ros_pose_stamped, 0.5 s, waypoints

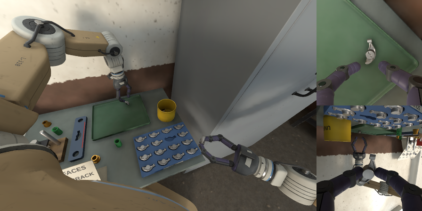R 328 -42 954, 15 97 -17, -99 15 -1, 15, tips 0 -16 146, 0 16 146. L 465 417 880, 0 -3 -100, 100 -6 0, 27, tips 0 22 146, 0 -21 147. Base. Head 25 47. Camera 96 33 1347, 62 28 -73, 42 -91 0
right_pose: {position: {x: 0.3284, y: -0.0424, z: 0.9540}, orientation: {x: -0.502, y: 0.578, z: 0.417, w: 0.489}}
right_gripper: {position: 0.0154}
right_thumb: {thumb_x: 0.0000, thumb_y: -0.0165, thumb_z: 0.1458}
right_index: {index_x: 0.0000, index_y: 0.0155, index_z: 0.1463}
left_pose: {position: {x: 0.4646, y: 0.4172, z: 0.8800}, orientation: {x: 0.727, y: 0.687, z: -0.012, w: 0.011}}
left_gripper: {position: 0.0270}
left_thumb: {thumb_x: 0.0000, thumb_y: 0.0224, thumb_z: 0.1462}
left_index: {index_x: 0.0000, index_y: -0.0212, index_z: 0.1468}
base: {forward: 0.0000, left: 0.0000, turn_left: 0.000}
head: {pan: 0.431, tilt: 0.820}

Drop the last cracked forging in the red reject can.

right_pose: {position: {x: 0.3292, y: -0.0440, z: 0.9543}, orientation: {x: -0.497, y: 0.583, z: 0.417, w: 0.489}}
right_gripper: {position: 0.0007}
right_thumb: {thumb_x: 0.0000, thumb_y: -0.0051, thumb_z: 0.1414}
right_index: {index_x: 0.0000, index_y: 0.0005, index_z: 0.1403}
left_pose: {position: {x: 0.4681, y: 0.4217, z: 0.8473}, orientation: {x: 0.733, y: 0.680, z: -0.001, w: 0.001}}
left_gripper: {position: 0.0275}
left_thumb: {thumb_x: 0.0000, thumb_y: 0.0227, thumb_z: 0.1466}
left_index: {index_x: 0.0000, index_y: -0.0216, index_z: 0.1469}
head: {pan: 0.428, tilt: 0.819}
